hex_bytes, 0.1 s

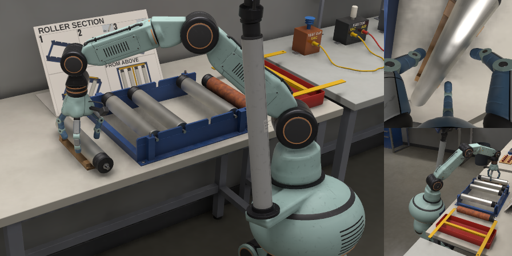R -292 902 1547, 1 100 0, -83 0 -56, 88, tips 0 -52 146, 45 26 146, -45 26 146. Base. Camera 953, 2 48 88, 100 -4 0

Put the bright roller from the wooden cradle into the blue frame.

7DD80F84C800800800607800800800800800800800800800800800800
